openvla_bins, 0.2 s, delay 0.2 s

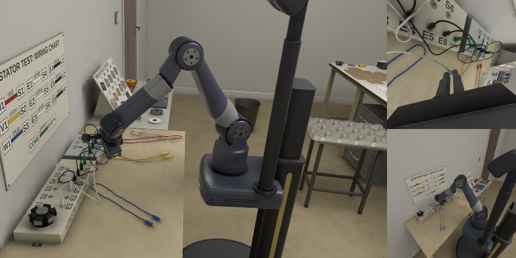R -330 94 1339, -28 48 83, -45 -83 33, 10. Base. Camera 794, 7 -90 -42

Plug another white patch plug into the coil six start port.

106 120 121 97 126 173 0 128 128 128
